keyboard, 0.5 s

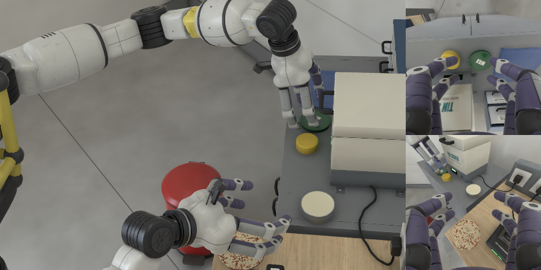R 19 1195 947, 70 50 51, 59 0 -81, 113, tips 29 -70 235, 29 69 235, -29 70 234, -29 -70 234. L 190 1270 1389, 26 96 -2, 23 -4 97, 84, tips 30 54 235, 29 -55 234, -29 -55 234, -29 55 234. Camera 1353, -7 69 72, 100 10 0

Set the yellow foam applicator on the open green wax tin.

L> a24 r11 s66 k2 q4 l6 x11 thumb 0 -4 0 index 0 5 0 middle 0 4 0 ring 0 -5 0
